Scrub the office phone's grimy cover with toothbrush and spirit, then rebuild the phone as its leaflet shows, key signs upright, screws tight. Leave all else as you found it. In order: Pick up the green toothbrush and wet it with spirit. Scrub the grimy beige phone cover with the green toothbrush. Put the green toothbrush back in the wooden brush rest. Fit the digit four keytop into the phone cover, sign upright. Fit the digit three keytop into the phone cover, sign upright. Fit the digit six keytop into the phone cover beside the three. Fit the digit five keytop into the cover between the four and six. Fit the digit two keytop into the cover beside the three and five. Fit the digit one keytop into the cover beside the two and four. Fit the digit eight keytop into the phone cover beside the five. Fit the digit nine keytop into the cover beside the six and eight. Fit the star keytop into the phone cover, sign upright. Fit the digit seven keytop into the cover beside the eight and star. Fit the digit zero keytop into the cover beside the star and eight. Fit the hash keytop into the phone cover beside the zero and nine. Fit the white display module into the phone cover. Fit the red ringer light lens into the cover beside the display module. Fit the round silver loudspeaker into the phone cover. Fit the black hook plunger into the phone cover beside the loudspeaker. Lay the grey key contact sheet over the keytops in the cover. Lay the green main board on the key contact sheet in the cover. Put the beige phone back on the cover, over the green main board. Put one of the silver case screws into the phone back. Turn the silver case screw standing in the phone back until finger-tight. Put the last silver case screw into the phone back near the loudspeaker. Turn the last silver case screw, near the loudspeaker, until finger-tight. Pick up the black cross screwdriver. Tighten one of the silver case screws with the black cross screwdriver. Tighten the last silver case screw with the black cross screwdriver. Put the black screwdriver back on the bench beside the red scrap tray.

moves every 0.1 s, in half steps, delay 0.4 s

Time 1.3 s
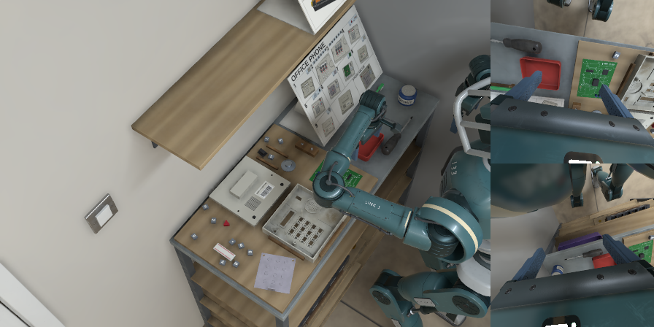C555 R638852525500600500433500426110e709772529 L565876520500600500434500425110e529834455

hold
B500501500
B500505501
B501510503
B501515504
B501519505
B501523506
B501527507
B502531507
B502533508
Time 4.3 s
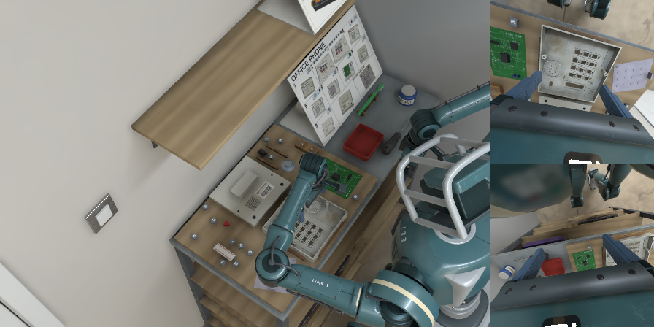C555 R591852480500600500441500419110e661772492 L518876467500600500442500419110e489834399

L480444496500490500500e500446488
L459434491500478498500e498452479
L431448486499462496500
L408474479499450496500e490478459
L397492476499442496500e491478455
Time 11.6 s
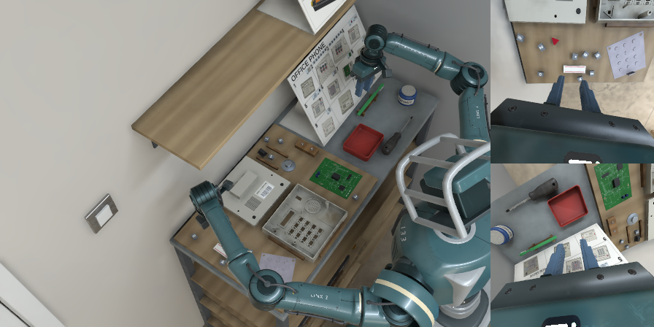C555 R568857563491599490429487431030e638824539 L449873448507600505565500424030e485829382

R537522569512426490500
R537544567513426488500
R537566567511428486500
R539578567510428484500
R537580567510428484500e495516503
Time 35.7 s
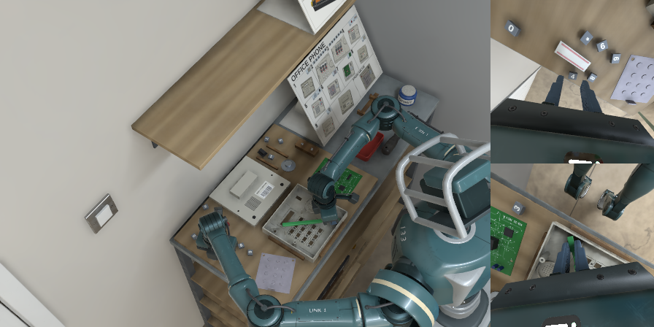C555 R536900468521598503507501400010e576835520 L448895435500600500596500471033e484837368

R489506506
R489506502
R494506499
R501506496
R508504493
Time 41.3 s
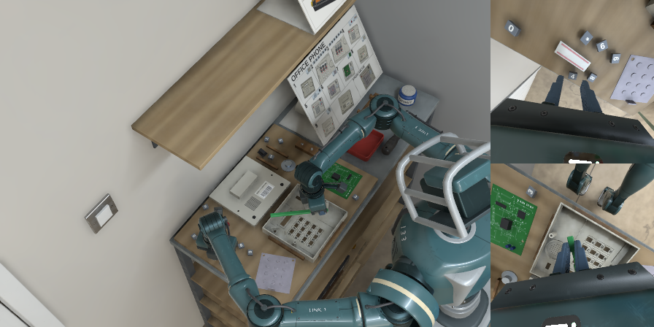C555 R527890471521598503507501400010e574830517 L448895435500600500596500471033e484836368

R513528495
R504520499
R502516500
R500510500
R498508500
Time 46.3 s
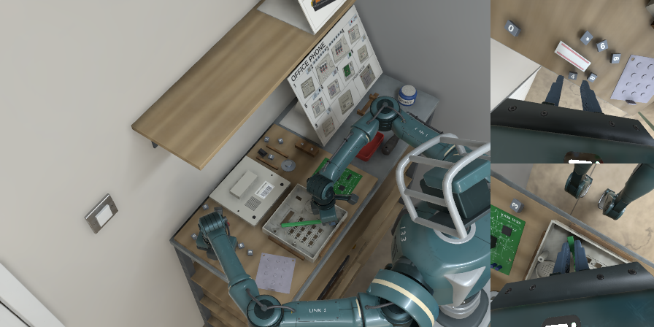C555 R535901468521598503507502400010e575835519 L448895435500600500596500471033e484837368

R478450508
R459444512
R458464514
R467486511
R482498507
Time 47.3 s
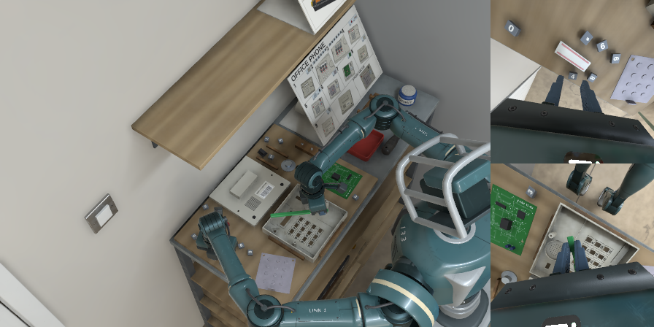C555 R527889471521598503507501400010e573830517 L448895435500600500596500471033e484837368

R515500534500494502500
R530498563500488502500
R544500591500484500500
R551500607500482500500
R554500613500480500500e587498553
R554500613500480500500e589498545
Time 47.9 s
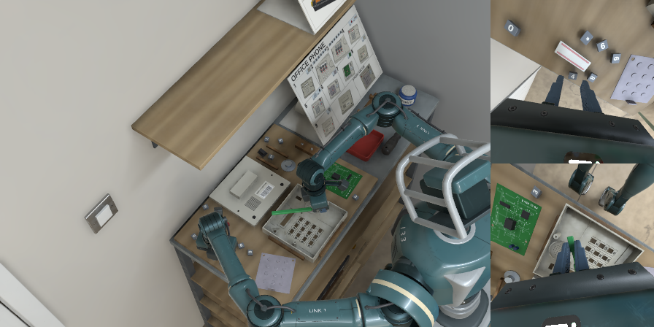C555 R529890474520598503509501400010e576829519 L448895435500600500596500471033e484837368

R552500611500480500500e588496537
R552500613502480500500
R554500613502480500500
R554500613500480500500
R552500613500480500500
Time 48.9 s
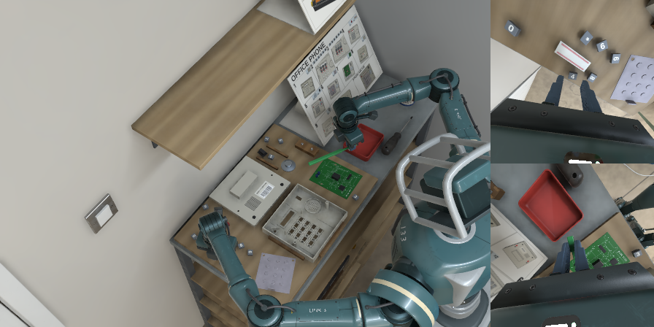C555 R558890534517598509544500410010e623831540 L448895435500600500596500471033e484837368

R552500615502480498500
R552500615502480498500e521500496
R554500615502480498500e513498497
R552500613502478500500
R550506613502480498500
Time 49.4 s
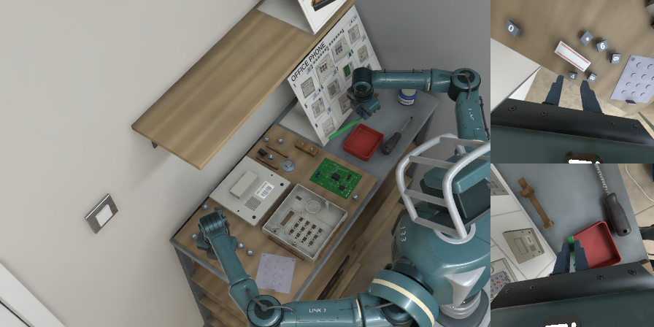C555 R573890566516598512560500420010e637832540 L448895435500600500596500471033e484837368

R545524599502482498500
R535542579502486498500
R520544549504492499500
R506534522502496500500
R499518506
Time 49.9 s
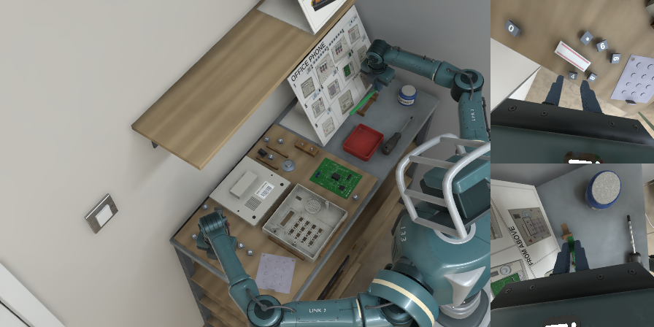C555 R589890597514598515574500433010e638833540 L448895435500600500596500471033e484837368

hold
hold
hold
R498508498502498500500
R496518497
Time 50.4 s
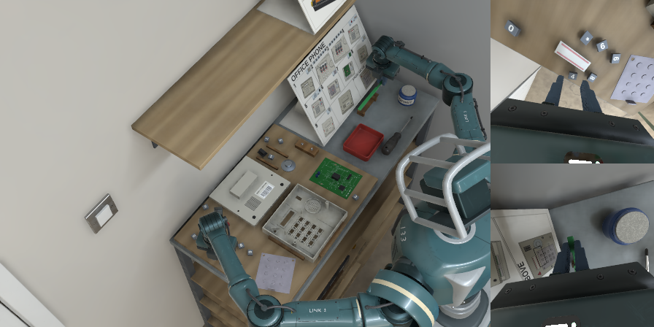C555 R594899608513598517579500438010e633837540 L448895435500600500596500471033e484837368

R496520497
R496518499 L500502500
R500514500 L500516498500498500500
R500510500 L501528496500496500500
R500508500 L501530496
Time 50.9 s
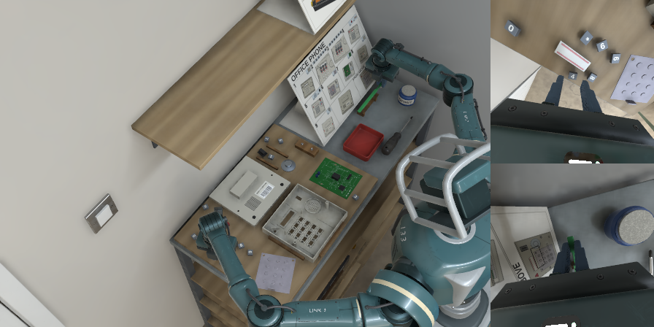C555 R594902608513598518579501439010e634838540 L448895435500600500596500471033e484837368

R500508500e495496503 L500524498
R500506500 L500516500
L498508500
hold
R500500500500500500517 L500500500500500500480
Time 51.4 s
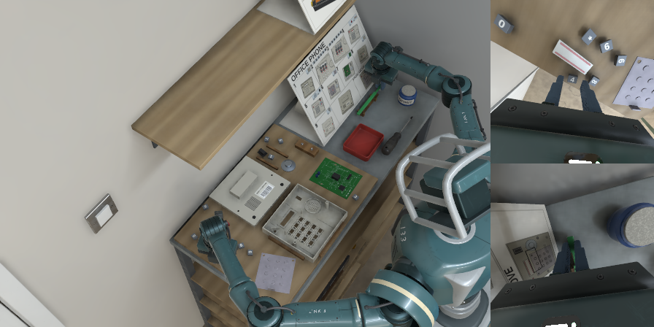C555 R594905608513598518579501439010e633839540 L449901434500600500596500472033e484839368

hold
hold
hold
R500496500 L502498500
R500480498500502500500 L504480503500498500500e500486498
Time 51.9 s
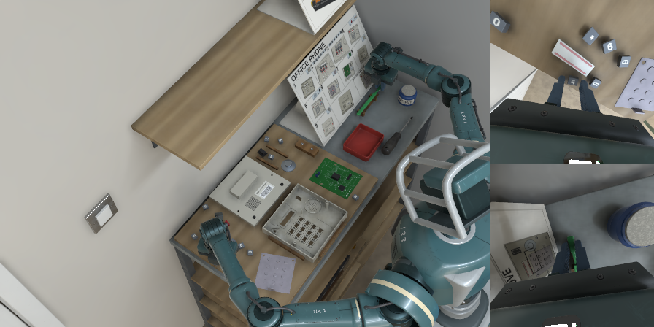C555 R594905608513598518579501439017e633838540 L448902434500600500596500473024e484840368

R498462489500504500500 L507462504500494500495e498476500
R489456463500514502500 L530454514500484500500
R481462435501526506500 L556458526500472498500
R472478408500538510500 L584474540500458498500
R466494387500548512500 L602492550500448500500
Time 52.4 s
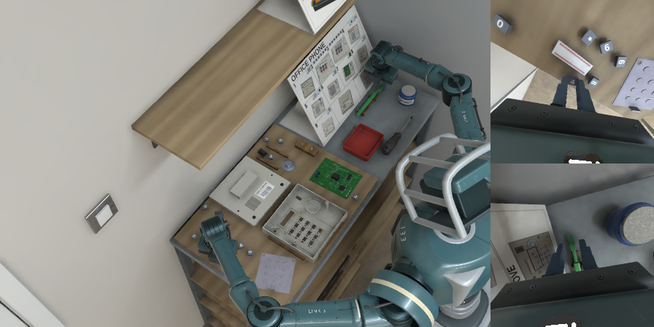C555 R593902608513598518578501438027e633837540 L449899435500600500596500474017e484839368

R464500378498550510500 L609500554500444500500
R463500376498552510500 L611500554500442498500
R463502376498552510500 L613500554500440498500
R465502376496552509500e502496498 L611502554500440498500e505492556
R465502376494552509500e496494501 L611500554500442498500
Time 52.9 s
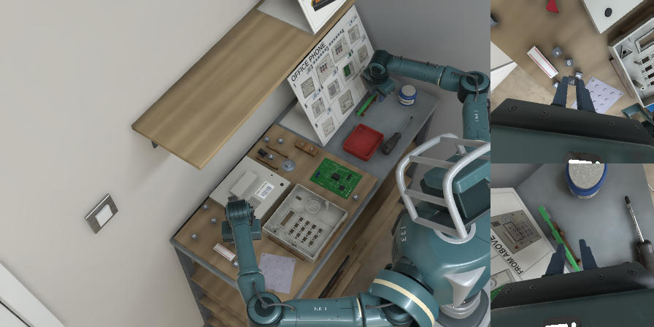C555 R586896585511598515555507416027e644834539 L469892444500600501600500509017e484835369

R463500376496552509500e485494503 L610500552500442498500
R463502376496552509500 L598506547500448498500
R464502378494552507500 L580514539500456500500
R463502376494552507500 L554522526500472500500
R463500376495552505500 L526526514500486498500
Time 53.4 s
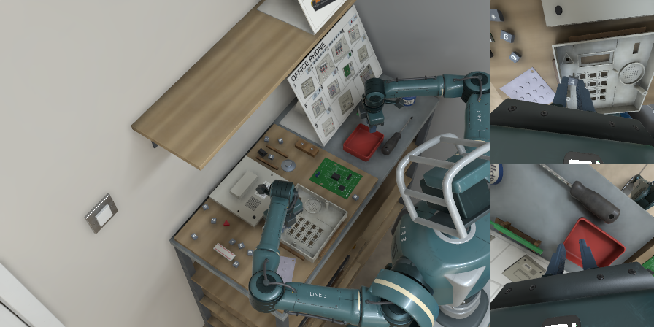C555 R576896552508599510508510401027e647834538 L500892459500600501580499560017e485833383

R465500376493552505500 L507516504500494498500
R464500378493550505500e422494500
R465502382495550505500
R468500391495546505500
R476500419495534503500 L500500500
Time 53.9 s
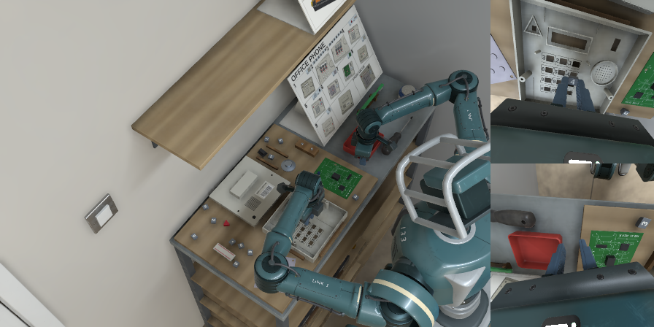C555 R565896519505600506460507409027e636834540 L516897467501600501560499580017e488835396

R486500450496522501500
R493500476
hold
hold
hold
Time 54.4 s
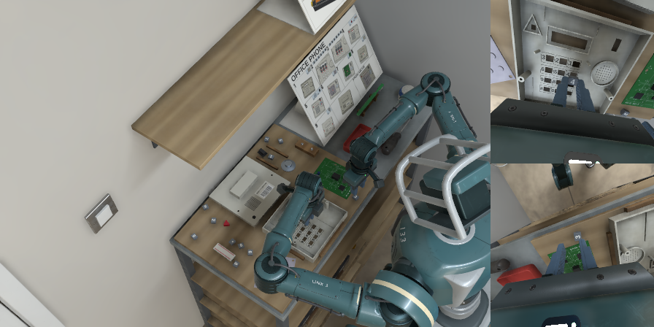C555 R557896492502600501428502431027e615833539 L516897467501600501559498580017e488836396

hold
L500506502
L502512502
L502514502
R500504500 L500510502
R498516500 L500508500
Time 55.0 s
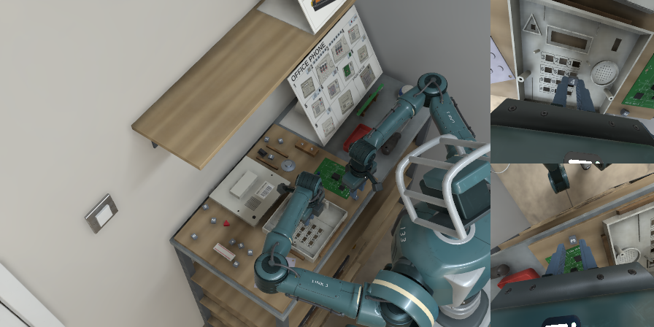C555 R556896490501600500426501433027e613833539 L516897467501600501559498580017e488836396

R496528499502500502500 L500506500
R498530500 L500506500
R500524498 L500506500
R500516500 L500506498
R500508500 L500506500
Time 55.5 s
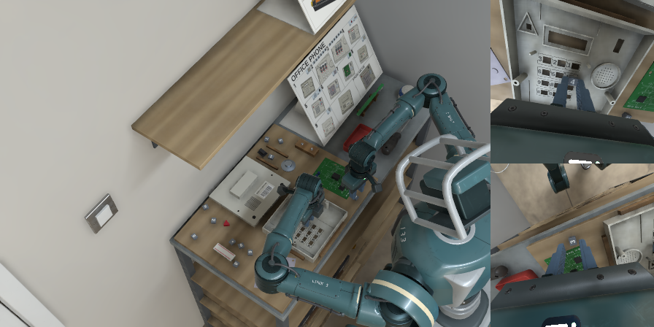C555 R556898490501600501426501433027e612834539 L516900467501600501559498580017e488837397

L500506500
R500500500500500500483 L500502500500500500510
L500500500500500500507
hold
hold
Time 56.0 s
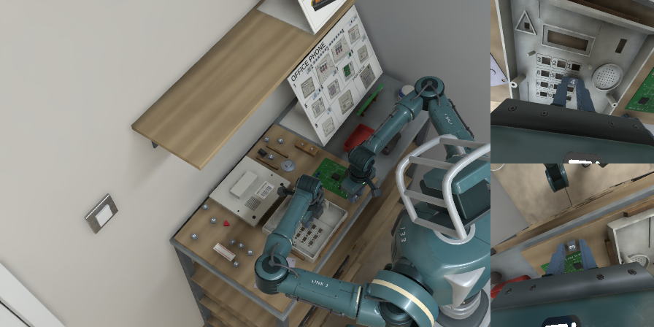C555 R556903490500600501426501433027e612837538 L516902467501600501559499580017e488838397

L500496500
R500500500500500500495 L498480500500502500500
L496462497500506500500
L486450491500524500500
L471448484500542502506
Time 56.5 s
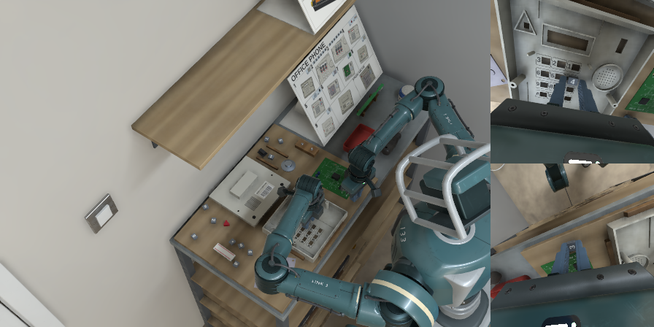C555 R556903490500600501426501433014e612837538 L516902467501600501559499580024e488838397

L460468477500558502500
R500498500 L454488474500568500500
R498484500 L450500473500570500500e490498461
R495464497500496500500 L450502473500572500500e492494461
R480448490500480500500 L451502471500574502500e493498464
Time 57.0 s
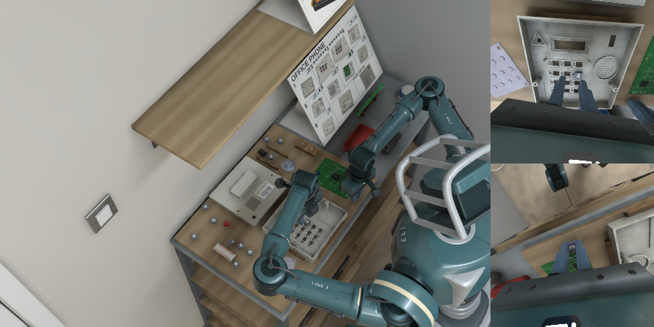C555 R556903490500600501426501433014e612837538 L512891464500600501577499564029e487834394

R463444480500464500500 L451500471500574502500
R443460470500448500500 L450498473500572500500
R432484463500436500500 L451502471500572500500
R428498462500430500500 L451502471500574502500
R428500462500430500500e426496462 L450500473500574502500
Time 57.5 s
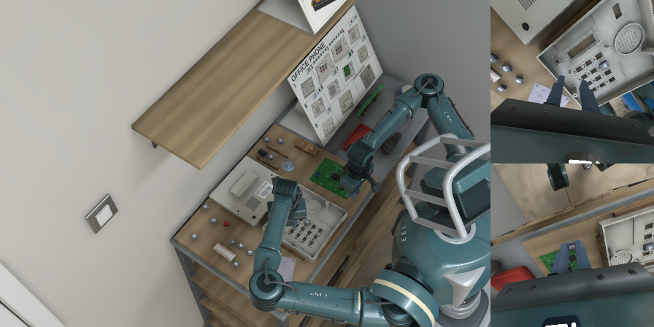C555 R553894488500600501434501425015e610833538 L498891457500600501600500501030e485833384

R427500460500430502500 L450498473500574502500
R425500460500430502500 L451500471500572500500
R427502460502430502500 L451500471500572500500
R426500462502432502500 L452500474500574500500
R426500462500430500500 L452500474500574502500
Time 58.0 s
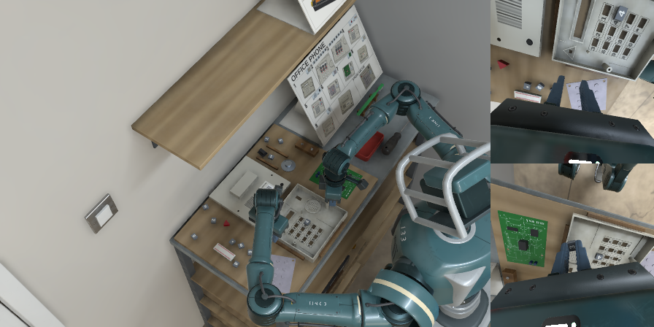C555 R534890478501600501489501401014e591831530 L485891449500600500578501437030e484834375

R428504462500432500500e445504441 L454500474500568502500
R434518464500436502500e451508443 L464500478500554502500
R443530470502446502500 L476500487498536500500
R463534482502464502500 L489500494498518500500
R483528492500484502500 L498500500
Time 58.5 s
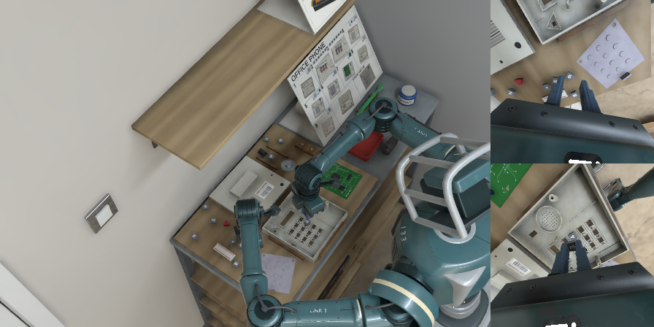C555 R516891469501600501547500412014e573833516 L473891442500600500526501404030e484835368

R496516499500494502500
hold
hold
hold
R500506500
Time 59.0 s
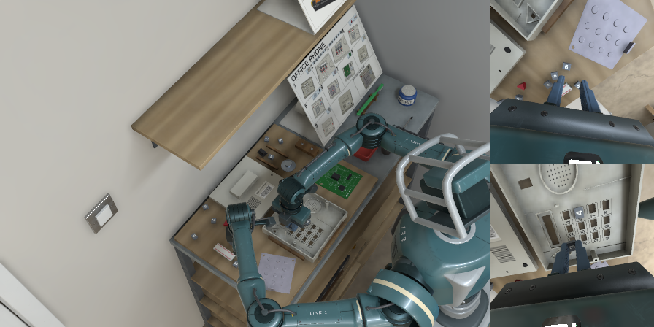C555 R503898462500600501579501439014e564836505 L467891439499600500497500400030e484835366

R500510498
R500512498
R500510498
R500508500
R500506500
R500506500
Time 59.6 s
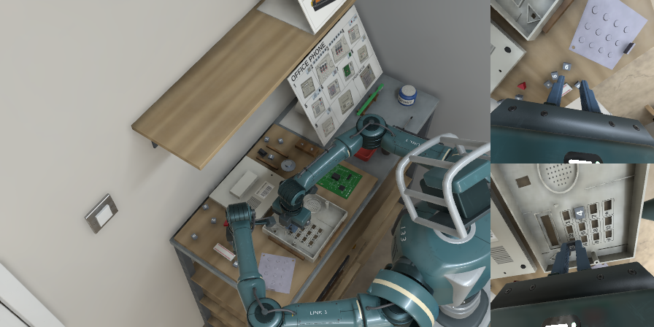C555 R503899462500600501579501439014e564837505 L467891439499600500497500400030e484835366

R500504500
R500506500
R502506500
hold
R500502500500500500510
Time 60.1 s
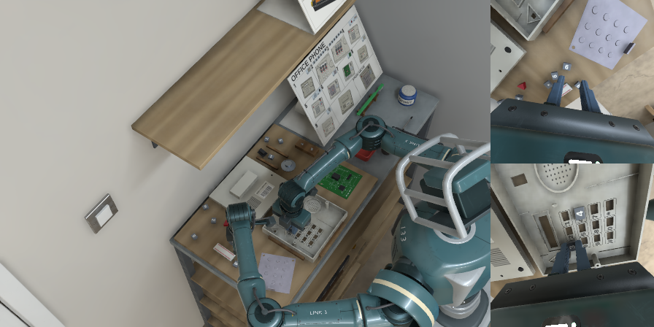C555 R503902462500600502579501439014e564839505 L467891439499600500497500400030e484835366

R500502500500500500507
hold
hold
R500496500
R499480504500504500500
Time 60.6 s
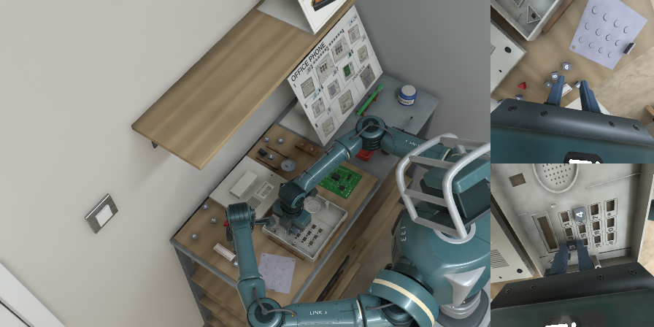C555 R503903462500600502579501439023e564839505 L467891439499600500497500400030e484835366

R500466512500510500500
R496468538504526501500
R495476564505546503508e515478524
R493488584507560504500e522480529
R492496596509568506500
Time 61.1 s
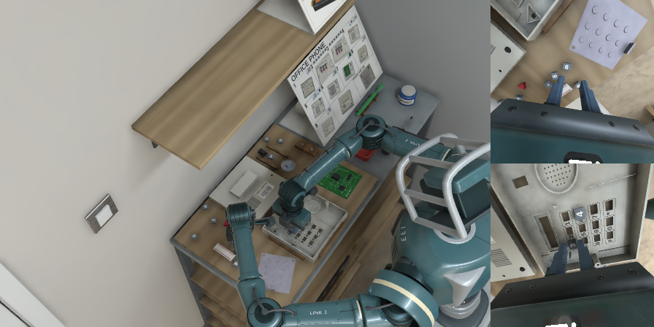C555 R503900462500600501578501437021e564839505 L467891439499600500497500400030e484835366

R492500598509570508500
R492498598508570510500
R492500598510570510500
R492500598508568512500
R491500600507568514500e517494518
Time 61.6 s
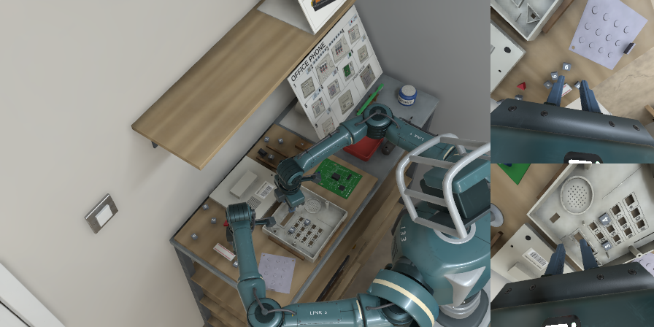C555 R502895483498600509537509408029e569834512 L467891439499600500497500400030e484835366

R493500601507570516500
R492500598507568518500
R492502598507568518500
R490500598506568520500
R492500596506566520500
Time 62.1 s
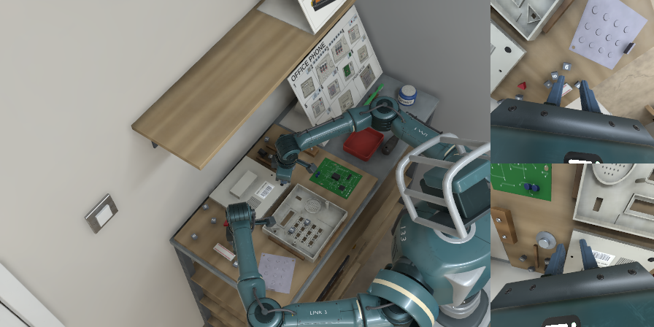C555 R500895510496598518471516406029e575834518 L467890439499600500497500400030e484835366

R492500596506566522500
R491498592505562524500e497502495
R493498572505548517500 Le500498500
R494498546503530513500
R497500522503514507500
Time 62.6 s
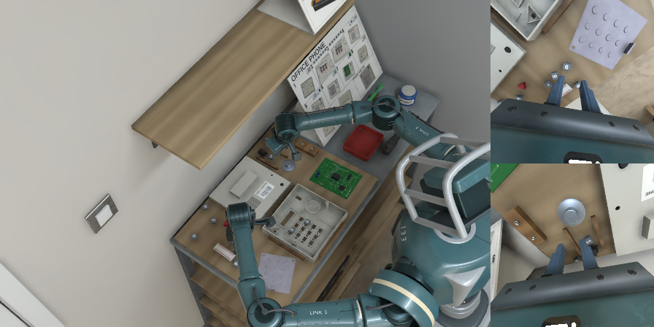C555 R498895537494596528417511445029e577836520 L467891439499600500497500400030e484835366

hold
hold
R498500498500500500500
hold
hold
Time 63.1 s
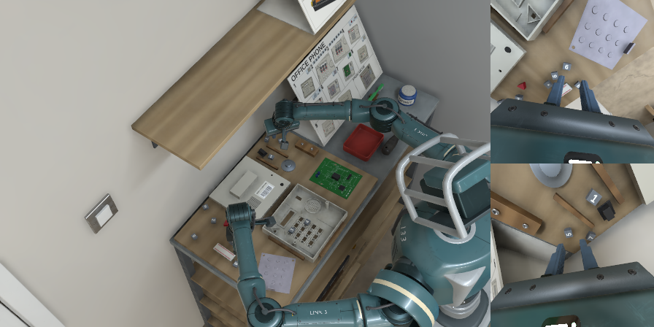C555 R497895552492594533403501474029e575836519 L467890439499600500497500400030e484835366

L508510510500500500503
L515518517
L513522517
L510522510
L505514505
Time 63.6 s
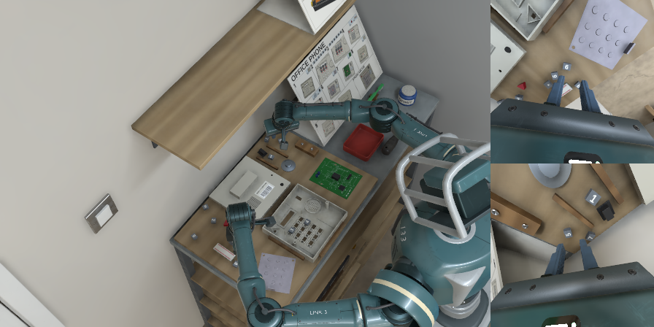C555 R497895551492594533403501475029e575836519 L467891439499600500497500400030e484835366

hold
hold
hold
L502516500502502500500
L504528501
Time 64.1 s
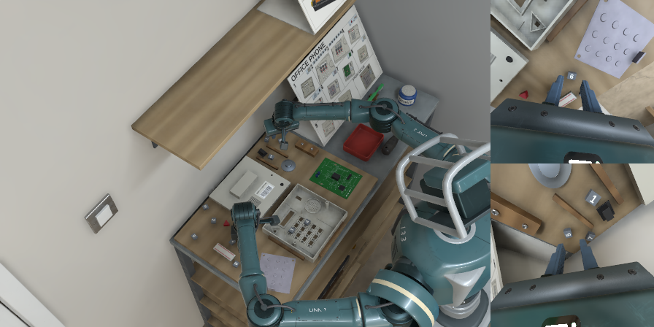C555 R497895551492594533403501475029e575836519 L470895443499600500497500400033e484837369

L502530500
L500522502
L500514500
L500508500
hold
L500500500500500500481
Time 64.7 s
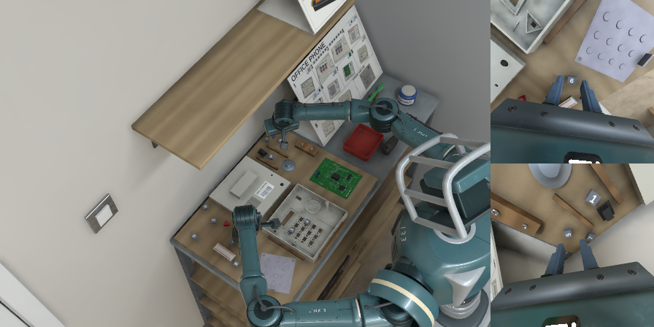C555 R497895551492594533403501475029e575836519 L470900443499600500497500400033e484839369

L500500500
hold
hold
L500496500500500498494
L502480500500498498500
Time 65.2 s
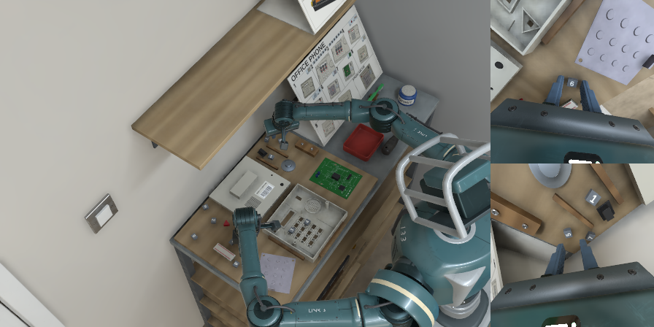C555 R497895551492594533403501475029e575836519 L470902443499600500496500400027e484840369

L504462501500492500500
L513454505500474502500
L523458509500454500500
L532476513500438498500e500482508
L538492514500428498500
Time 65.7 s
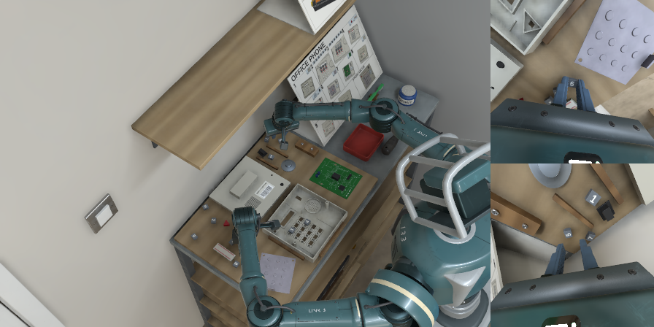C555 R497895551492594533403501475029e575836519 L470901443500600501497501400017e484839369

L538500514500426500500
L540502514498426500500
L540500514498424498500
L538500514500424498500
L538500514500426500500
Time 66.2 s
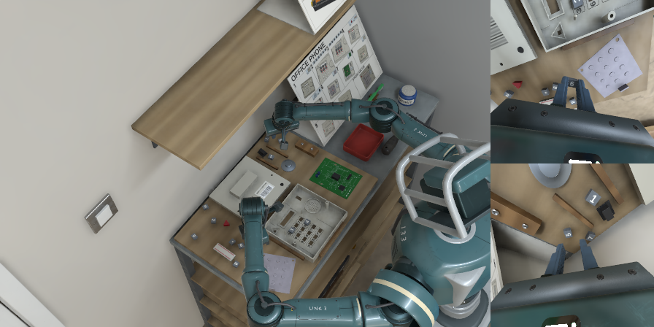C555 R497895551492594533403501475029e575836519 L477892445500600501542501409017e484835370

L538500514500426500500
L538500514500426500500
L540500514500424500500e502494521
L539500516500424498500e502494521
L538500514500424498500e502494519
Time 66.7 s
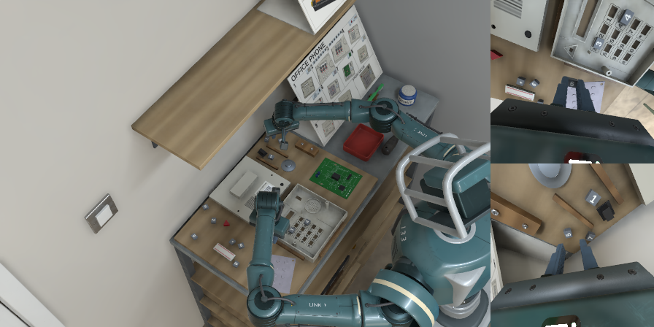C555 R497895551492594533403501475029e575836519 L488892449500600500591500459017e484835374

L538500514498424498500
L538500514498426500500
L538504514500430500500
L532514511500436500500
L523522509500454500500
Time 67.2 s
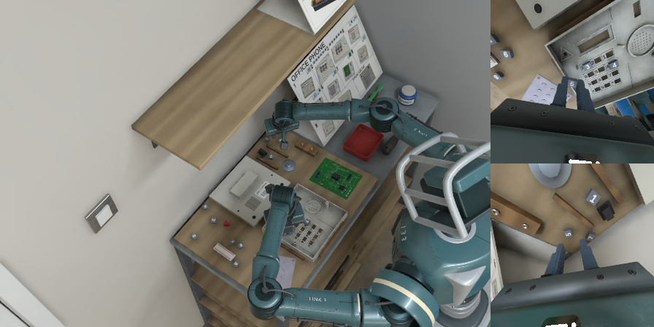C555 R497895551492594533403501475029e575836519 L499892453500600501596499529017e484834379

L511526504500476500500
L504518501
hold
L500500500500500500500
hold
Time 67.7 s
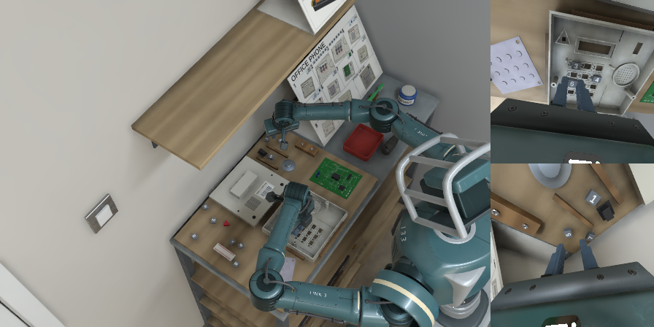C555 R497895551492594533403501475029e575836519 L507895457500600501563499578017e485835385

hold
L500506502
R502500500 L497510504500498500500
R506504501 L498512502
R508508500 L500512500
R506518499 L500510500
R502524500
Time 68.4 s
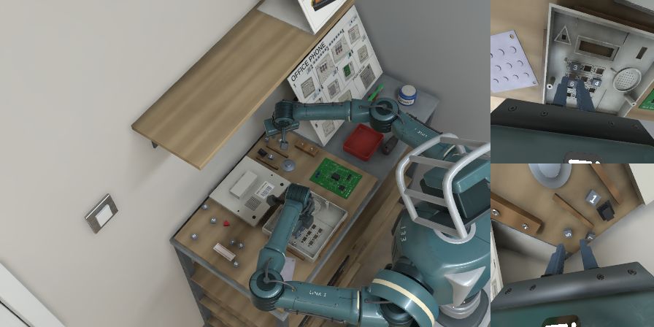C555 R497895551492594533403501475029e575836519 L508898457500600501560499580017e485836385

R500524500 L500504502
R500520500 L500506500
R500514500 L500506500
L500506500
R498502500
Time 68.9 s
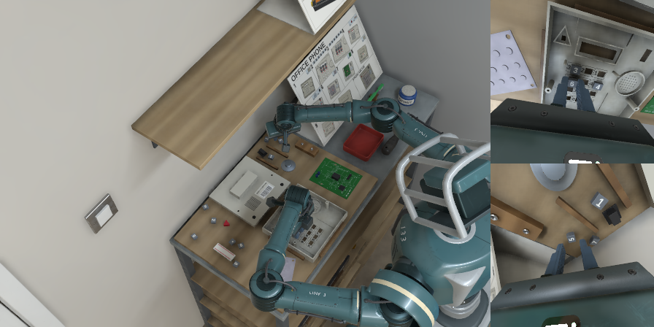C555 R498899551492594533403501475029e577838520 L508901457500600501559499581017e485838386

R500502500500502500482 L500502500500500500510
L500500500500500500507
hold
hold
R500496500500498500495 L500496500
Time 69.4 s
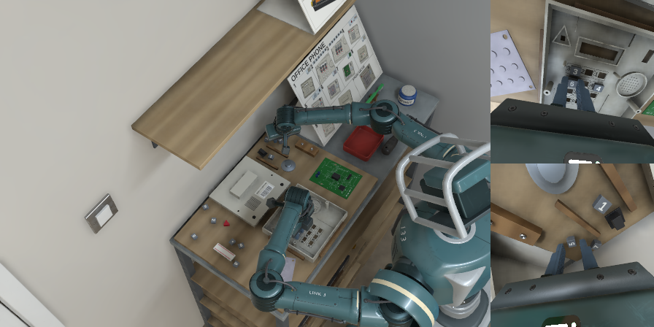C555 R498902552492594533403501475029e576840520 L508902457500600501559499581017e485839386

R500482498 L496480501
R502464492498494498500 L485464503500496502500
R504454470495480493500 L458464507502490511500
R510456445492462490500 L429476516503484517508
R514474425490448488500 L401488522504478521500
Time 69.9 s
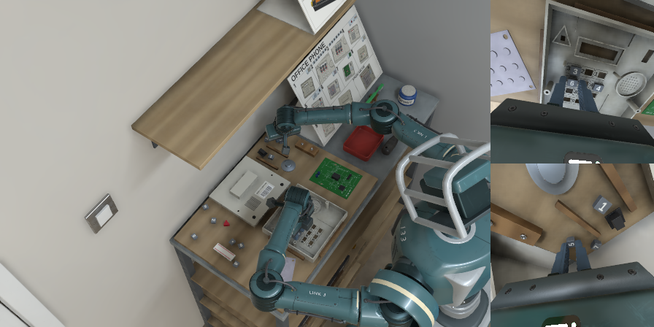C555 R499901551492594534403501475014e576840520 L508901457500600501559499581024e485838386

R516492413489440485500 L382498526505474526500
R515500407488434487500e518490512 L373502529506472528500
R516500405490434490500 L373500529508472528500e506490522
R517500408489434492500 L376498527510472529500
R515500407489434496500 L375498529514474530500
